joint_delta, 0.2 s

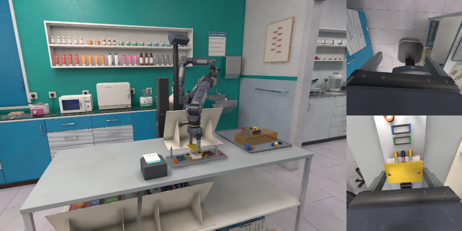R joints 94 46 -35 59 37 66 48, -128 -737 88, 1 0 -100, -8 100 0, 92. L joints -19 14 4 87 -19 87 26, 419 151 385, 0 0 -100, 0 -100 0, 110. Torso joints 574. Base. Camera -527 -1747 537, 25 94 -23, 97 -26 -1

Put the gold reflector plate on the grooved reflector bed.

R500504501501501496500493 B500500500
